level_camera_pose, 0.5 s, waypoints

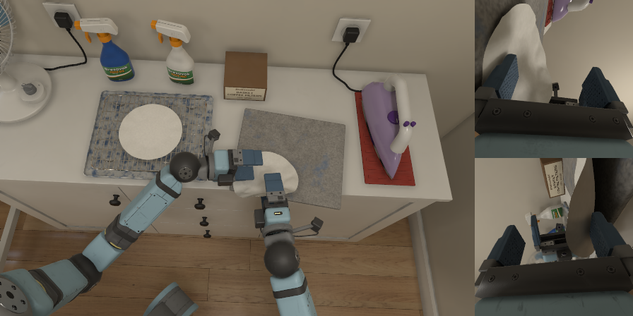R 106 812 269, -8 17 98, 2 98 -17, 94. L 66 831 338, 99 14 9, 14 -99 1, 93. Camera 1703, 3 92 40, 100 -3 0
R527703317492517598502598483094 L516708335599514509514401501093

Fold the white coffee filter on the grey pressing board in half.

R526702320492517598502598483094 L516708335599514509514401501094
